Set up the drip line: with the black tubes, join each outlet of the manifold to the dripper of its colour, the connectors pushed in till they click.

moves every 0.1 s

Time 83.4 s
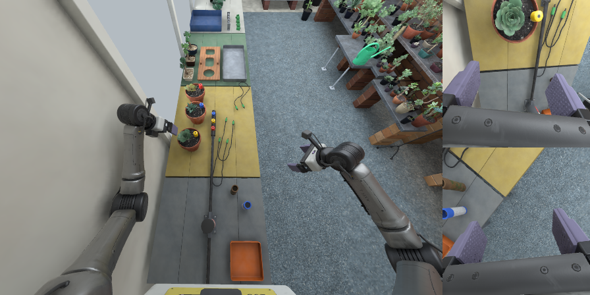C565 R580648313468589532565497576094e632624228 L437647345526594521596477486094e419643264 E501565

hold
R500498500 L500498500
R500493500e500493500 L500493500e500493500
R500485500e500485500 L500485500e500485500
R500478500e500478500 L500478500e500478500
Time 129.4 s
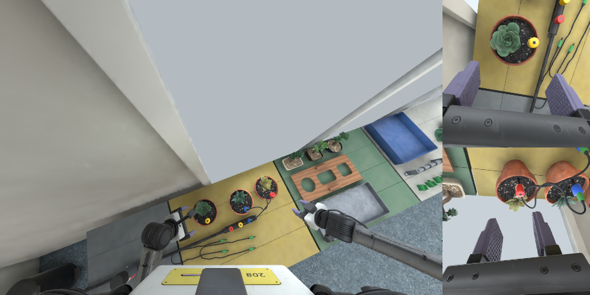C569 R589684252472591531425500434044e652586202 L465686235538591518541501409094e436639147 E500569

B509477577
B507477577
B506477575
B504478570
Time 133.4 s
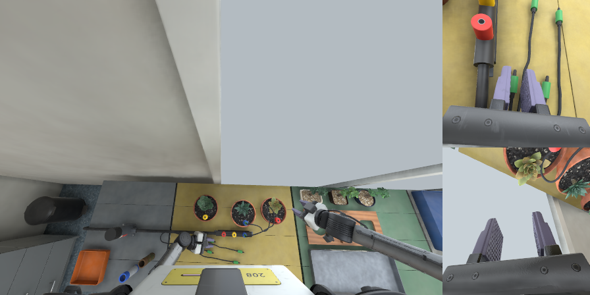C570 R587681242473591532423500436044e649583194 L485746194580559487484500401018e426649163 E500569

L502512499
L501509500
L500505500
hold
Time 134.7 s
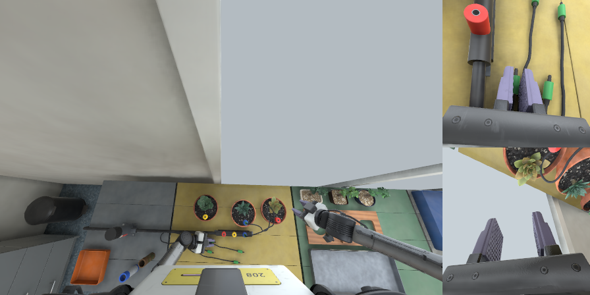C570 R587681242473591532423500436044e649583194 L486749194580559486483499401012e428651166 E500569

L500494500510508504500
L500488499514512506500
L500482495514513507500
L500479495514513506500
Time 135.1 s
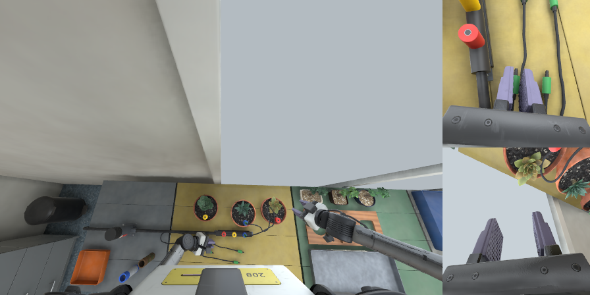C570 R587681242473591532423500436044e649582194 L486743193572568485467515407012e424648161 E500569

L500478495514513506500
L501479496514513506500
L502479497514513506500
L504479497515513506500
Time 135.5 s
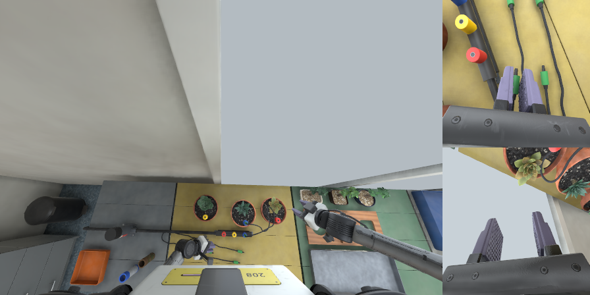C570 R587681242473591532423500436044e649582194 L486734192563577488448529420012e419643154 E500569

L504479498514513506500
L505480498514513506500
L506480499514513506500
L507480499514513506500
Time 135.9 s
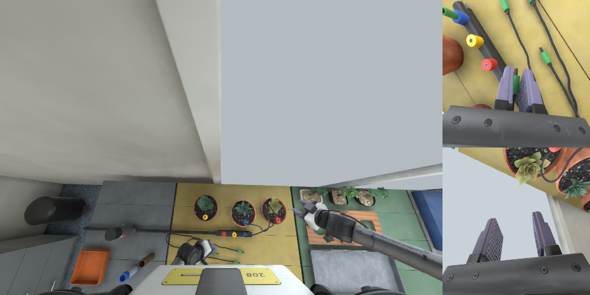C570 R587681242473591532423500436044e649583194 L488726191554584493432539438012e418638147 E500569

L508480500514513506500
L510481502514513507500
L511481502514513507500
L513482503515512506500
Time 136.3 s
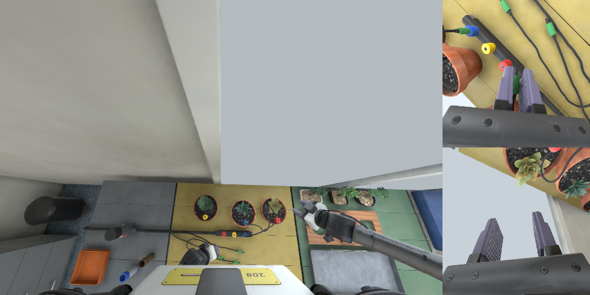C570 R587681242473591532423500436044e649583194 L492718191545589502418542460012e421635142 E500569

L514484504515513506500
L516486505514513506500
L518488507514513506500
L519492507514513506500
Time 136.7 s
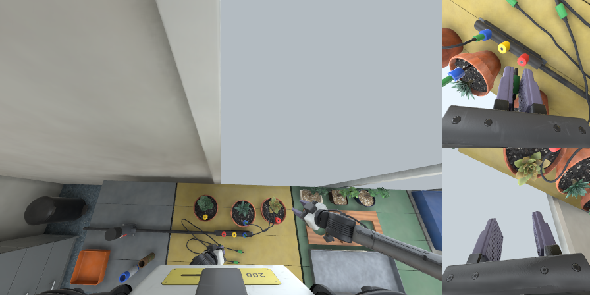C570 R587681242473591532423500436044e649583194 L498713193539591511411541482012e426634139 E500569

L520495508514513507500
L520499509514512507500
L521503510514512506500
L519507509514513506500
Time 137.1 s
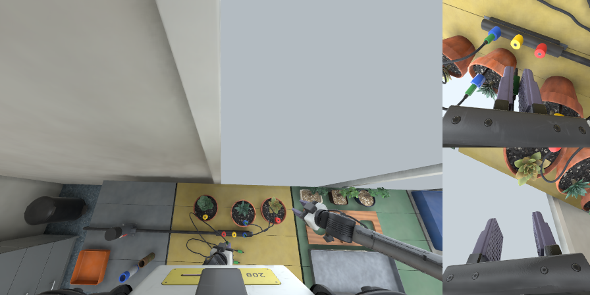C570 R587681242473591532423500436044e649583194 L508712197533591525406532509012e434635139 E500569

L517511509514513506500
L515514508514513506500
L513517507514513506500
L510519506515513506500
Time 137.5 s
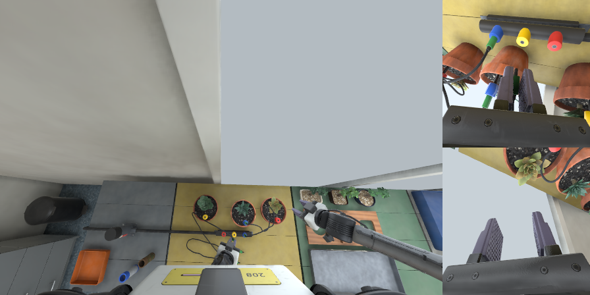C570 R587681242473591532423500436044e649583194 L513719201531588537407519532012e439638143 E500569

L507520505514513506500
L505521503514513507500
L503521503514513507500
L502519502511510505500e507505508
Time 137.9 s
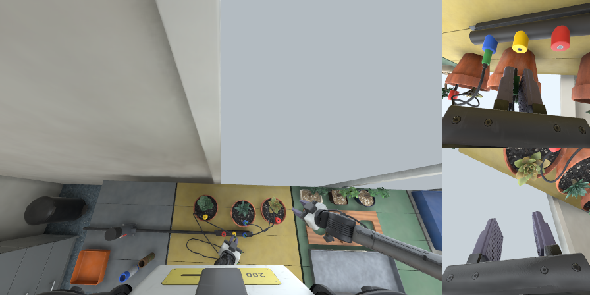C570 R587681242473591532423500436044e649583194 L516727202531582548414502551012e444640146 E500569

L501515500
L500509500
L500503500500501500500
L499501500
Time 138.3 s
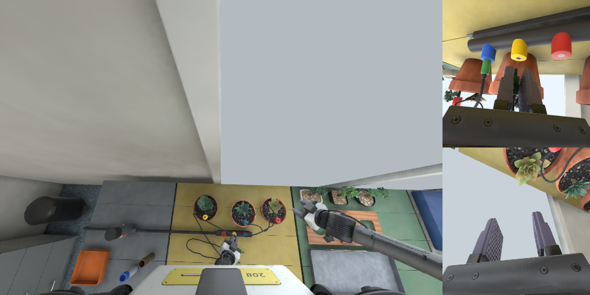C570 R587681242473591532423500436044e649583194 L516731202532581550416500554012e446642148 E500569

hold
hold
L500504501504499500500
L499508502506499500500
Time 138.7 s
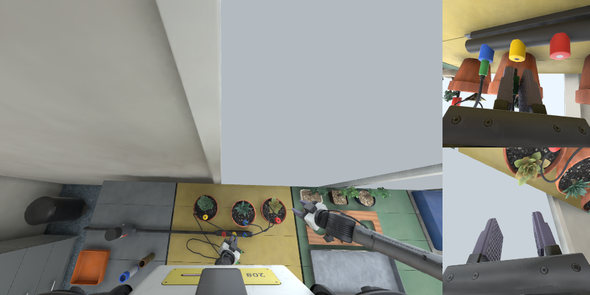C570 R587681242473591532423500436044e649583194 L515732203532579552415498553012e446642148 E500569

L500510500505500500500
L500510500
L500509500
L500507500
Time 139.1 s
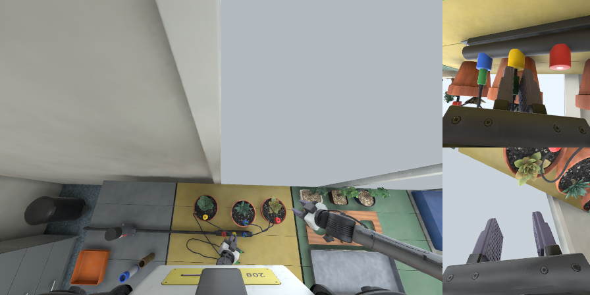C570 R587681242473591532423500436044e649583194 L515736203532577555416497553012e448643150 E500569

L500504500
hold
hold
L499505500499500501500
L499507499498500501500
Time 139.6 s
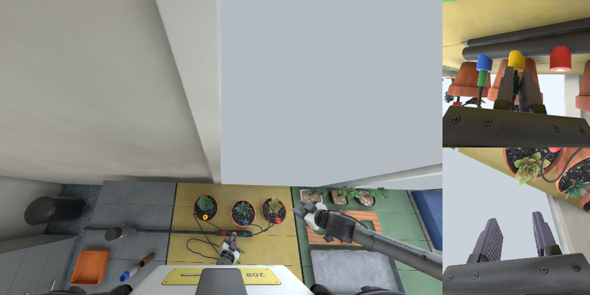C570 R587681242473591532423500436044e649583194 L515736202532577555416497553012e448643151 E500569

L499509499
L498510498498500501500
L498511498498500502500
L497513498
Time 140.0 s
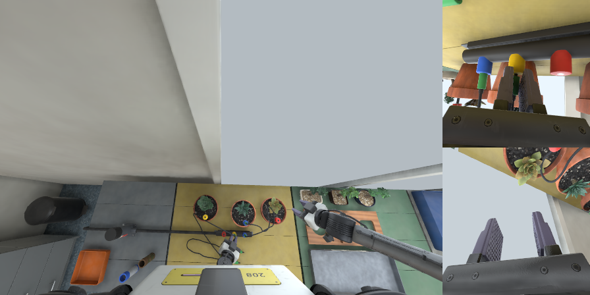C570 R587681242473591532423500436044e649583194 L516737202532577555415497553012e448644152 E500569

L497516497497500502500
L497517497
L497515497496500503500
L497513497
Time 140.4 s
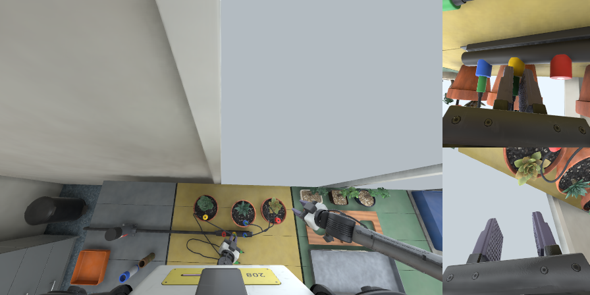C569 R587681242473591532423500436044e649583194 L516739202532577555415497553012e449645153 E500569

L498509498497501502500
L498505499498501501500
L499501500499500501500
L499498500
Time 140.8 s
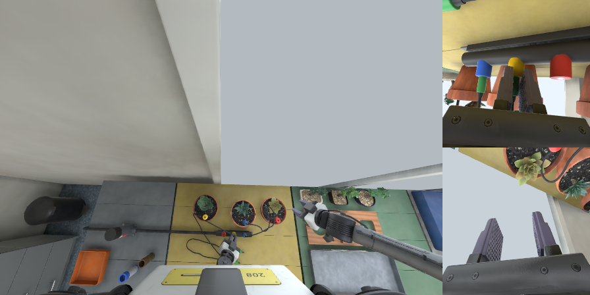C570 R587681242473591532423500436044e649583194 L515738202532577555416497554012e448645153 E500569

L499497501500500501500
hold
hold
L500497501501500500532
hold
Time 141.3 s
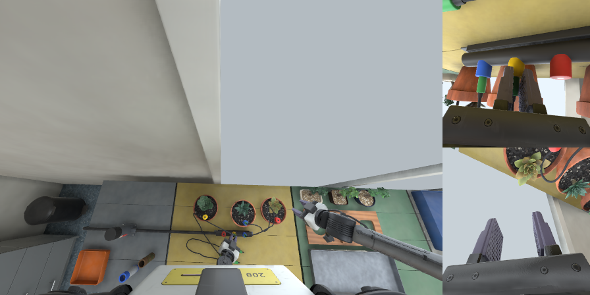C570 R587680242473591532423500436044e649582195 L515738202532578554416497554012e449644152 E500569

hold
L499498500
hold
hold
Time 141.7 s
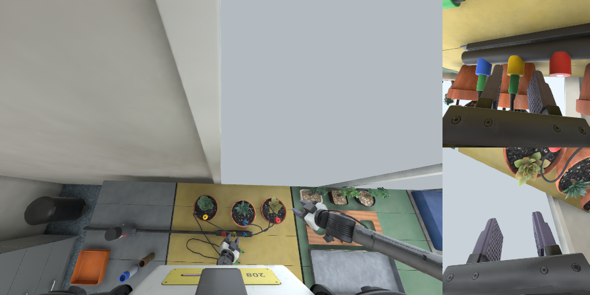C570 R587681242473591532423500436044e649583194 L515738202532578554416497554042e449644152 E500569

hold
hold
L499497498
L497491494
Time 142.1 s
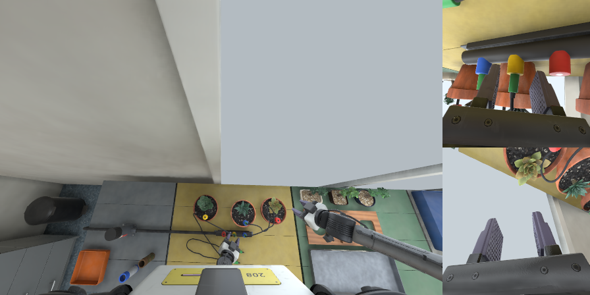C570 R587681242473591532423500436044e649583194 L515737202532578555416497554044e448644152 E500569

L494484489
L492478485
L492478486496497499500
L494484490490493499500
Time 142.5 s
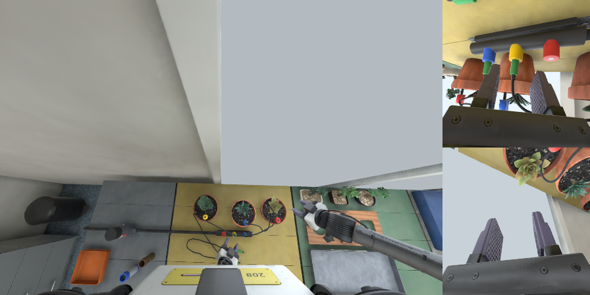C570 R587681242473591532423500436044e649583194 L512729196531580552414499552044e445638143 E500569

L496489494485490498500
L497492495484490498500
L496492493483490497500
L496492492483489497500
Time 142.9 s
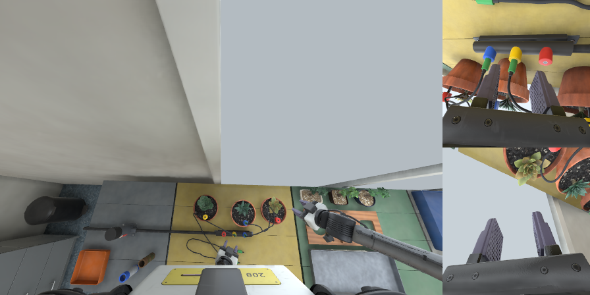C570 R587681242473591532423500436044e649583194 L510725194527589536408513537044e443636140 E500569

L496492492482489497500
L497492492483490498500
L496492492483490498500
L496493492483489498500
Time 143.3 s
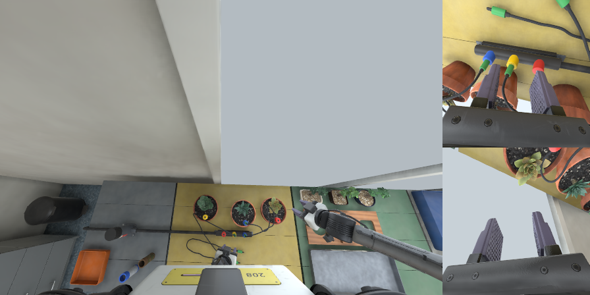C570 R587681242473591532423500436044e649583194 L509722190526595518404523518044e441636140 E500569

L495493491483489497500
L495493491483489497500
L494493491483490498500
L494494491483490498500
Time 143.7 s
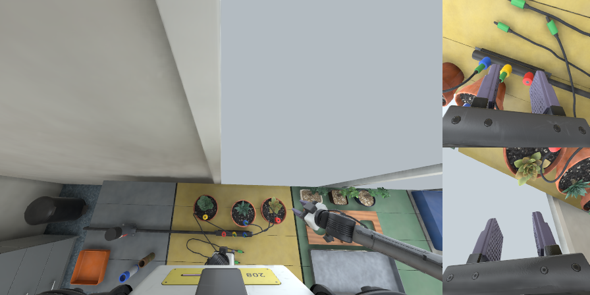C570 R587681242473591532423500436044e649583194 L507719187528596498404528497044e441635139 E500569

L494495491483489498500
L493495490483489498500
L494496490483490498500
L493496491483490497500e498501502
